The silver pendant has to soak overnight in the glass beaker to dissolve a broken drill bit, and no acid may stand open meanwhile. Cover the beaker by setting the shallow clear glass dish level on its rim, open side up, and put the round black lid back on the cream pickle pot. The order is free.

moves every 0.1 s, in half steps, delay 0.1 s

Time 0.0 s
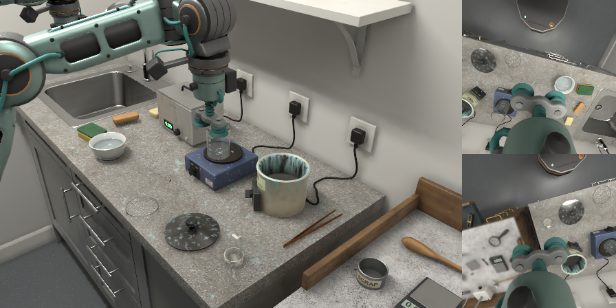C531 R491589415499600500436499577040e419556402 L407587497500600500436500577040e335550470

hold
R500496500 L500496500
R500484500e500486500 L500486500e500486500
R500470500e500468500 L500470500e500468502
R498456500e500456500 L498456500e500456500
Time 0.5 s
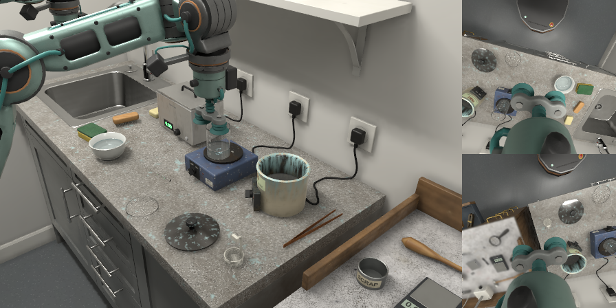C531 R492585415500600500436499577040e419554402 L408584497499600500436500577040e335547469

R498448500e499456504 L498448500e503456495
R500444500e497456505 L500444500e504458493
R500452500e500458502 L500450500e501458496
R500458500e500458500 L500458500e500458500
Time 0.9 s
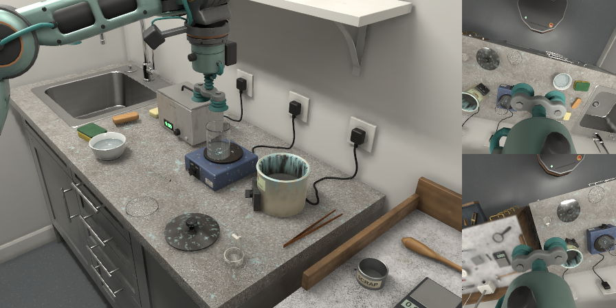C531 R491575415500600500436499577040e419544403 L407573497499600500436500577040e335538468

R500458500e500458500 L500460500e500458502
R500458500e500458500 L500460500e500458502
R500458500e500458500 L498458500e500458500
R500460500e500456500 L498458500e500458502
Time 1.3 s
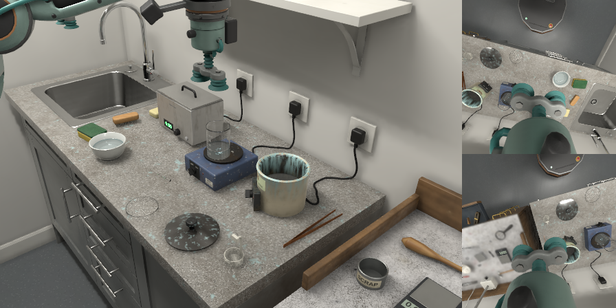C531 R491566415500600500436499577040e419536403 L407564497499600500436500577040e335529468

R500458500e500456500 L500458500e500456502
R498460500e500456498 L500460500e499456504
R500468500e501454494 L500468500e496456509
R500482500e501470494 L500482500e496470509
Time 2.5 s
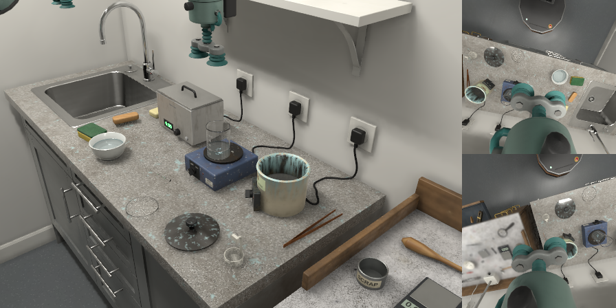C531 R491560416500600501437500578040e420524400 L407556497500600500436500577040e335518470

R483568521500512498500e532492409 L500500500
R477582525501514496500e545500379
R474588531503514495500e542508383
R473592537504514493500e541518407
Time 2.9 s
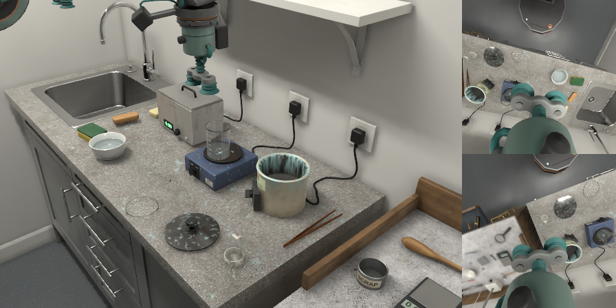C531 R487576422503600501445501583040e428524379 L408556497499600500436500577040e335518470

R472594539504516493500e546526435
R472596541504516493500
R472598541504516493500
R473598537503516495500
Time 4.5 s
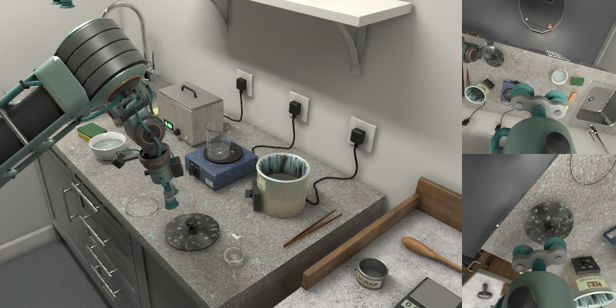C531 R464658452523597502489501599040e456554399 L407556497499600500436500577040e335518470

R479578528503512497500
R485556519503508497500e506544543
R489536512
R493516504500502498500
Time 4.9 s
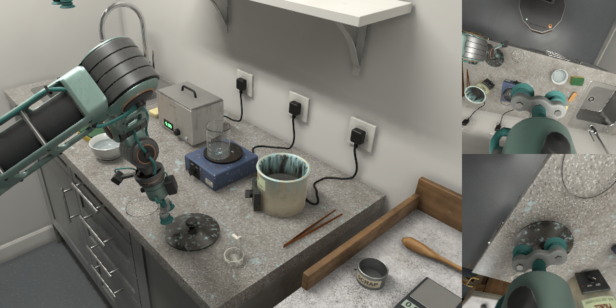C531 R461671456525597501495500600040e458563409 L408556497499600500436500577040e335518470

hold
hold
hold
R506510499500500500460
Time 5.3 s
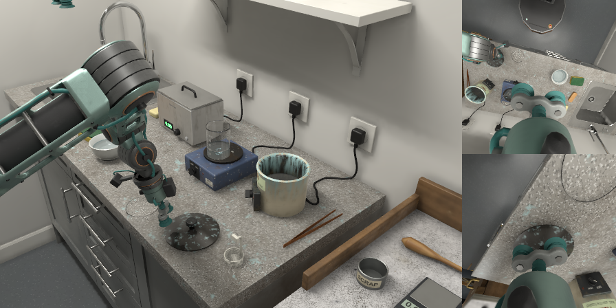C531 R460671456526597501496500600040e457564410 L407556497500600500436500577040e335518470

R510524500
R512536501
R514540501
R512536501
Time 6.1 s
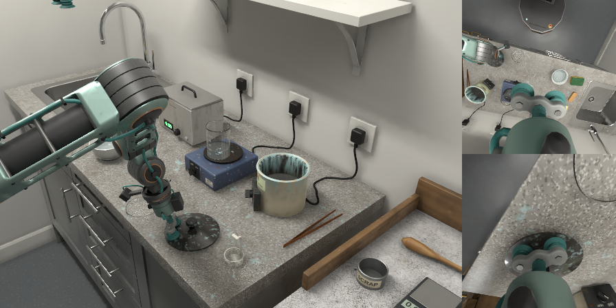C531 R464682457526597501496500600000e460572413 L407556497500600500436500577040e335518470

R502512500
hold
hold
hold
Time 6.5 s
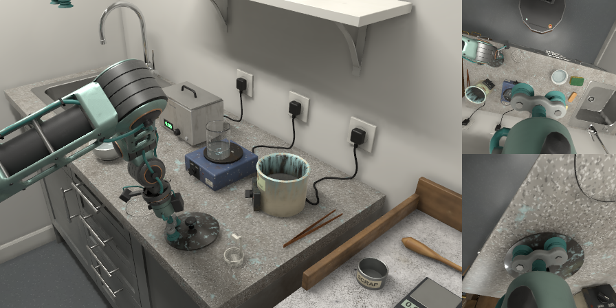C531 R464682457526597501496500600000e460572413 L407555497500600500436500577040e335518470

R502510500500500500500
R502500500
R502484500
R504452501
R506422501
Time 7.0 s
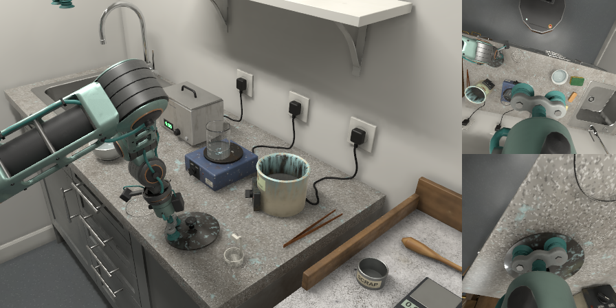C531 R465680457526597501495500600000e459569411 L408556497499600500436500577040e335518470

R519406509e487444470
R533406518e486452474
R555416530
R569428537
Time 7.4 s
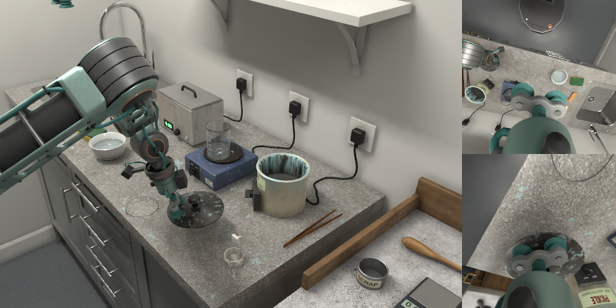C531 R469662459526597501495500600000e456559406 L407555497500600500436500577040e335518470

R577436541
R579444541
R579458541
R573476538
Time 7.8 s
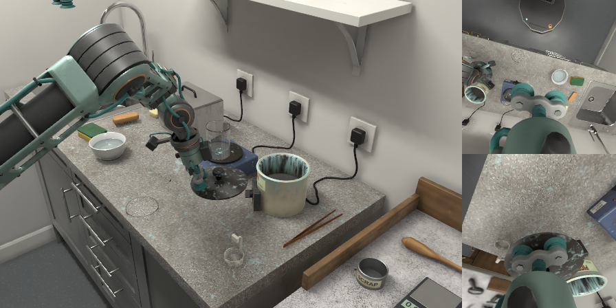C531 R486649468525597501496500600000e454557410 L407556497500600500436500577040e335518470

R555488530
R535496519
R517498508
hold
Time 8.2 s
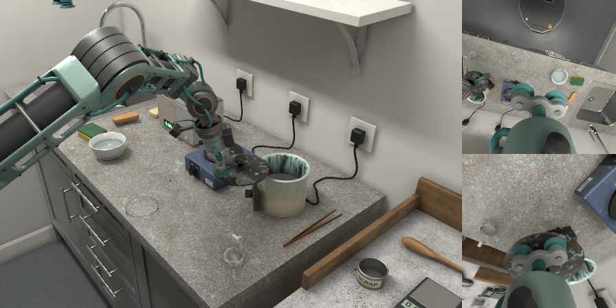C531 R496647473525597501496500600000e453560415 L408556497499600500436500577040e335518470

hold
hold
R507500504
R519502509
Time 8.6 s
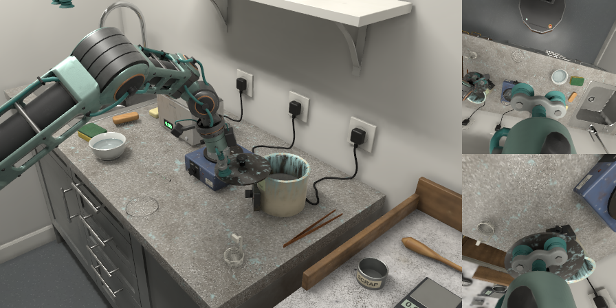C531 R496647473526597501495500600000e453561415 L407555497500600500436500577040e335518470

R533502516
R546502523500500500500
R560502531501500502500
R571504538
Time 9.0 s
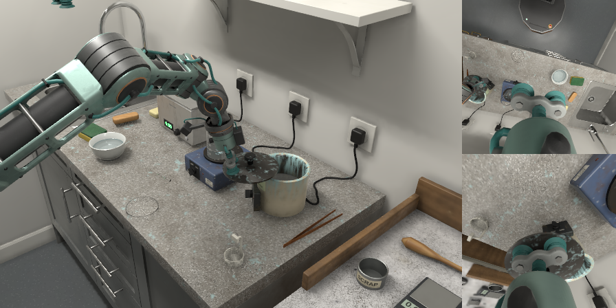C531 R504647477524597501495500600000e452567422 L407555497500600500436500577040e335518470

R575504539501502502500
R572504536
R560502533
R543504527500498498500
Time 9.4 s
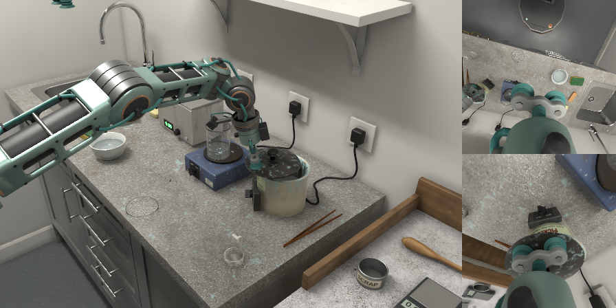C531 R519648484522598501496499600000e448588436 L407556497499600500436500577040e335518470

R523512516
R511518505
R504518499
R502516499
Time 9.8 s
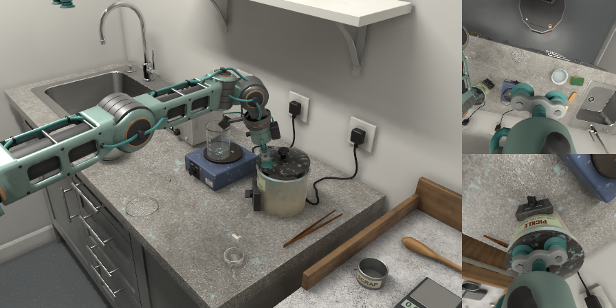C531 R523651487522598501496500600000e448598438 L407556497500600500436500577040e335518470

R502512500
R500510500
hold
hold
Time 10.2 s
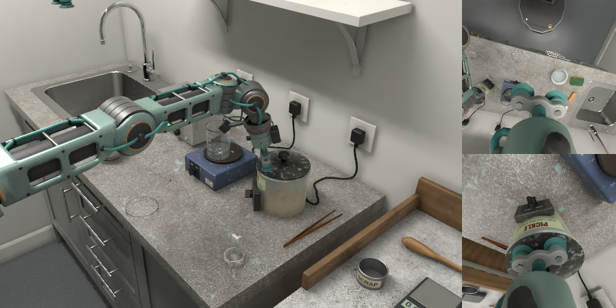C531 R523652487522597501496499600000e449599438 L407555497500600500436500577040e335518470

hold
R502508500500500500530
hold
hold
hold
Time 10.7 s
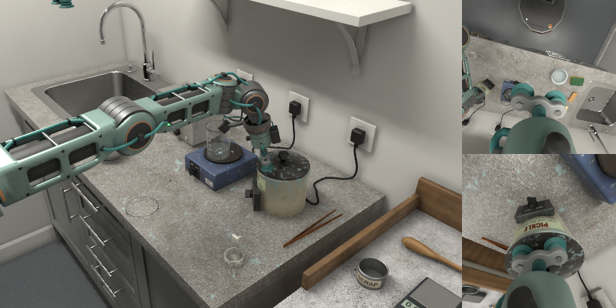C531 R523653487522598501496500600040e449599438 L407555497500600500436500577040e335518470

hold
hold
R500500500
R498490500e498496501
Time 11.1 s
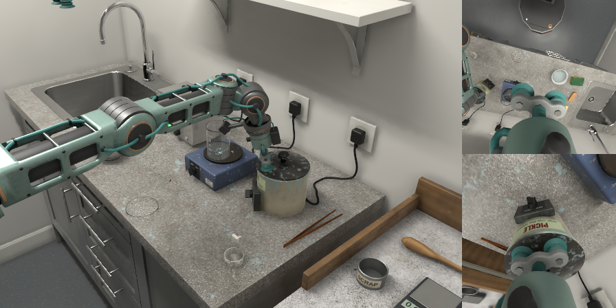C531 R523653487522597501496500600040e449599438 L407556497500600500436500577040e335518470

R494476499e495484503
R480464497502502500500
R465462494506506501500
R443472488507512504500e510398465
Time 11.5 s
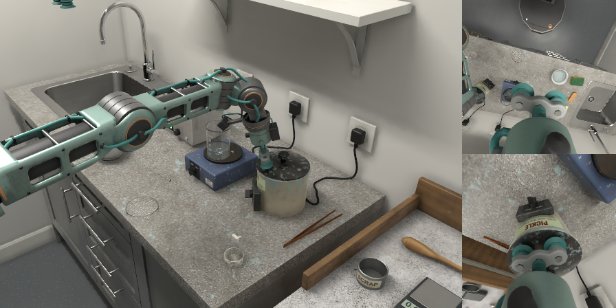C531 R521648487522597503497498600040e448591437 L408556497499600500436500577040e335518470

R425482486507514504500e528388435
R409490486509514504500e539404415
R398504486511516505500
R392518487515518508500
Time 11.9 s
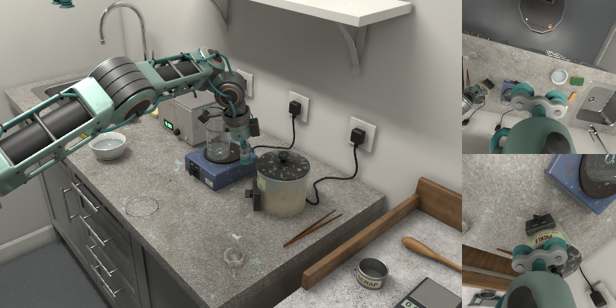C531 R504645484521598507507491599040e455572421 L407556497500600500436500577040e335518470

R390532488515520508500
R390540488515520508500
R392546489515520508500
R392548487517520508500
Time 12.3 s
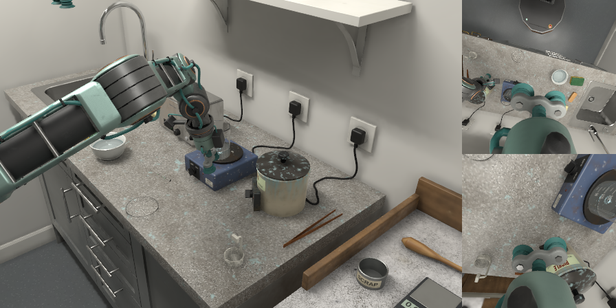C531 R482652482519597515520481596040e461570409 L407556497499600500436500577040e335518470

R392548487515520506500
R394548487515520506500
R392548489515520508500
R398544488515520508500
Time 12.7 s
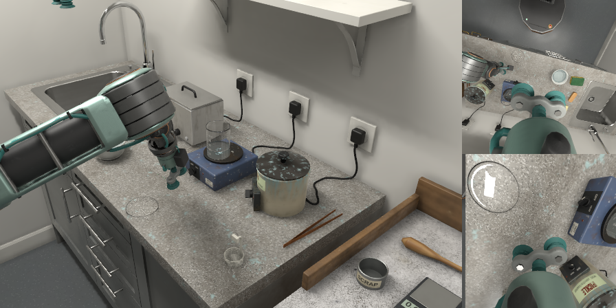C531 R459662479518596523535472589040e464575407 L407556497499600500436500577040e335518470

R404540489513518505500e502530519
R422532492511514505500
R444524493507510504500
R470514497503506503500
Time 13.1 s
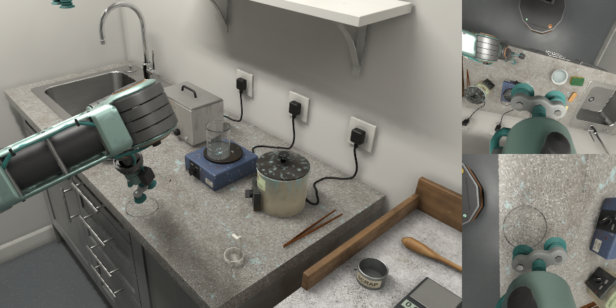C531 R441669477518594529546466582040e463580412 L407556497499600500436500577040e335518469

R486506499
R496502499
hold
hold
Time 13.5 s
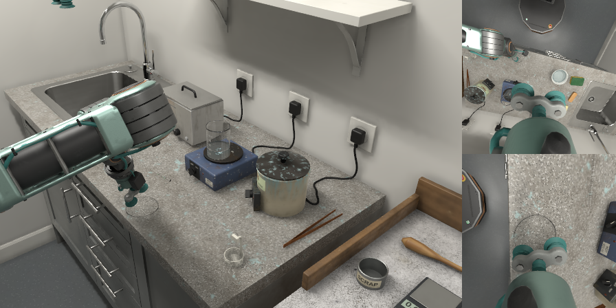C531 R438671477518594530548465581040e463580412 L407556497499600500436500577040e335518470

R503512503502500500460
R506526510
R507542514
R508548516
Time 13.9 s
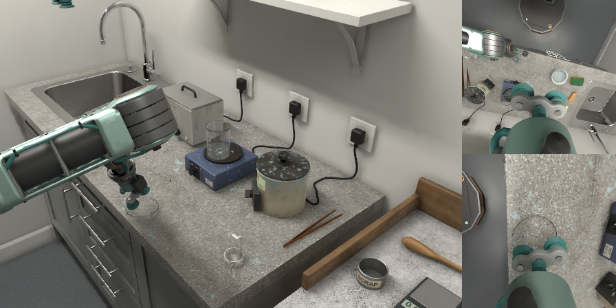C531 R439675479517594530548465580000e463584414 L407555497500600500436500577040e335518470

R507544514
R505532512
R504522507
R503516503
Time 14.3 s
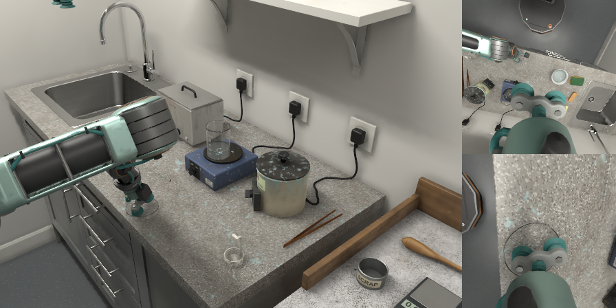C531 R441683481517594530548465580000e463589416 L407556497500600500436500577040e335518470

R501514502
R501512504
R501512504
hold
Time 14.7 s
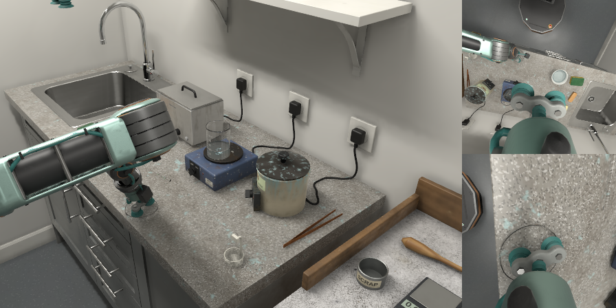C531 R441684481517594530548465581000e463590417 L407555496500600500436500577040e335518470

hold
R501510502
R501500502
R501484502
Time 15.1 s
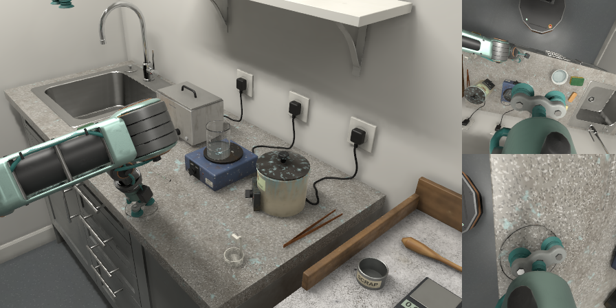C531 R441684482517594530548465581000e463590417 L407556497500600500436500577040e335518470

R501454502e500472490
R500424500e500454482
R505408503
R516404512
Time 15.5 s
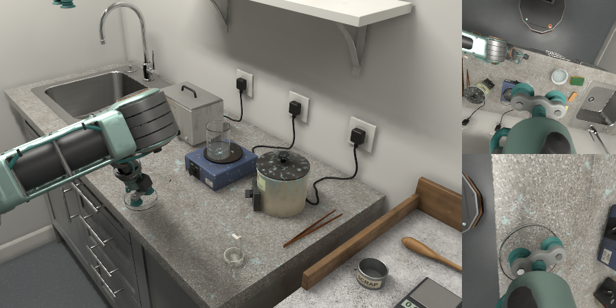C531 R442670482517594530548465581000e463581414 L407556497499600500436500577040e335518470

R534410529
R549422543
R561434554
R566444559
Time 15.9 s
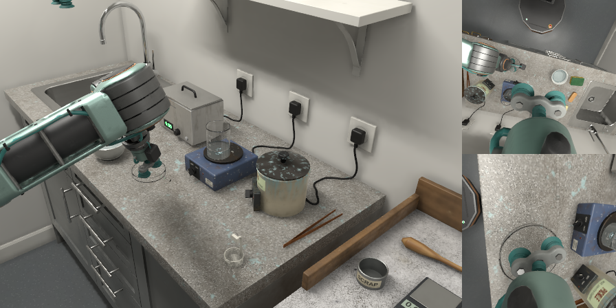C531 R451653490517594530548466581000e460572412 L407556497499600500436500577040e335518470

R570448560e484490523
R570450560e481494528
R570452560e475494537
R570456560e468496546
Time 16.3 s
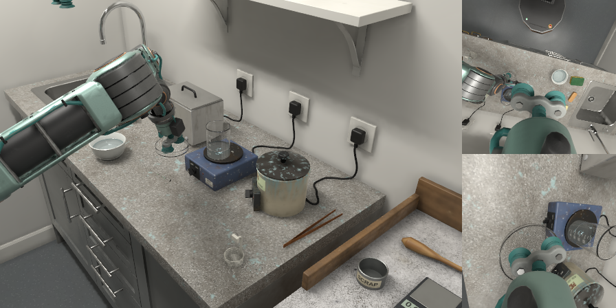C531 R466643503516594530548466581000e455570419 L407556497500600500436500577040e335518470

R568466559e467506552
R563480554e466518556
R546490542
R529496525
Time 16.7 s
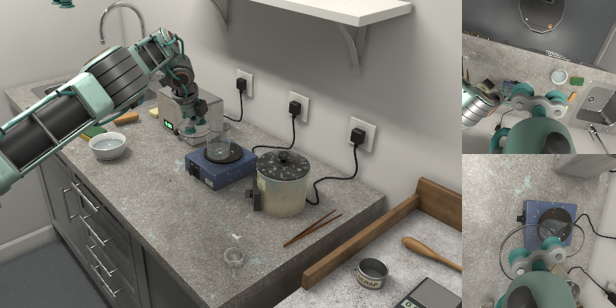C531 R478638514516594530548466581000e448572430 L407556497499600500436500577040e335518470

R514500512
hold
hold
hold
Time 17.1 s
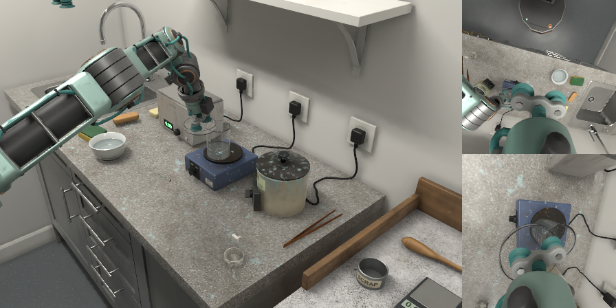C531 R480638515517594530548465581000e447573432 L407555497500600500436500577040e335518470

R507500506
R513500513
R525504524
R535506533503502497500
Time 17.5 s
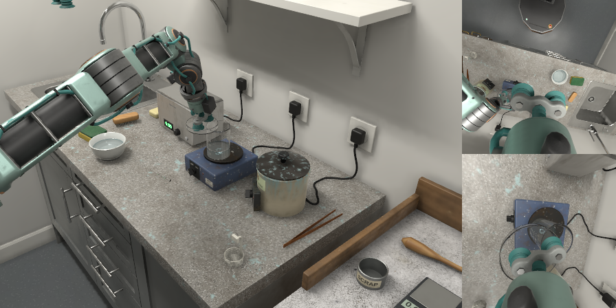C531 R483638517517594530548466581000e444576436 L407555497499600500436500577040e335518470

R540506538
R542504541e435582573
R531504534e455574551
R518506527
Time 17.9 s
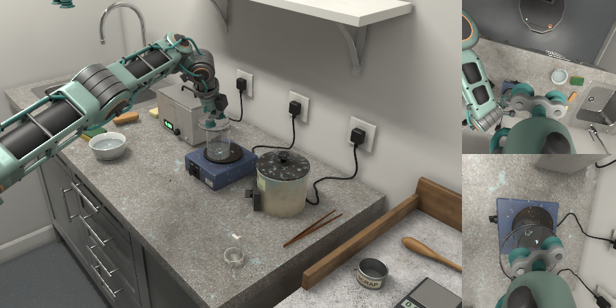C531 R490639525518594530548465580000e433590449 L407556497500600500436500577040e335518470

R511512513502500499500
R507514504
R504512501e507496496
R501510502e508490494
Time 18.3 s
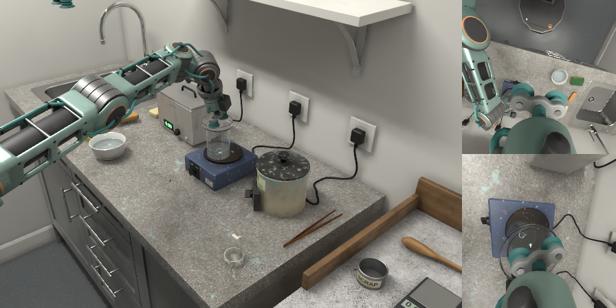C531 R492642526518594530548465580000e433592449 L408556497499600500436500577040e335518470

R501506502e505492495
Re502500499
hold
hold
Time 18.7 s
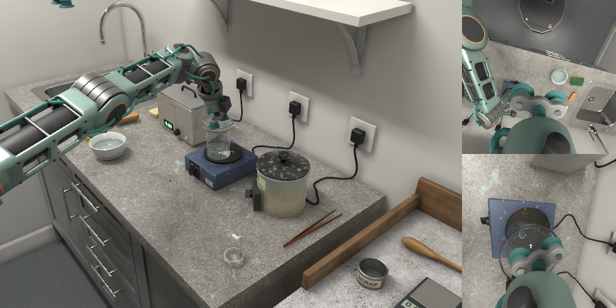C531 R492642526518594530548465581000e434591449 L407556497500600500436500577040e335518470

R501506502500500500530
hold
hold
hold
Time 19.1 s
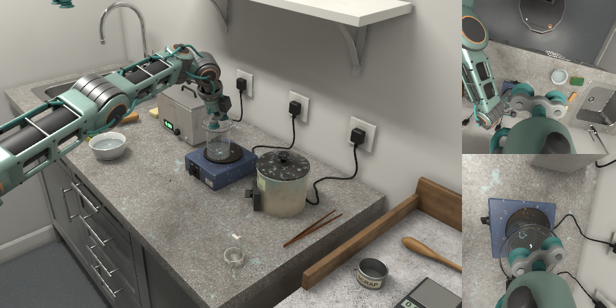C531 R492642526518594530548465581040e434592449 L407556497500600500436500577040e335518470

hold
R499492498e505482495
R498480493e509462488
R495468488e511440478
